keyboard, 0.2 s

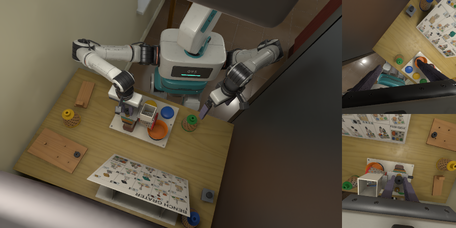R -80 947 426, 0 100 0, -94 0 33, 29. L 293 812 397, 0 100 0, -85 0 -52, 128. Base. Camera 1171, 12 91 40, 99 -13 0

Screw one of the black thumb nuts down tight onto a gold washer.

R> a1 f3 s1 q1 x12
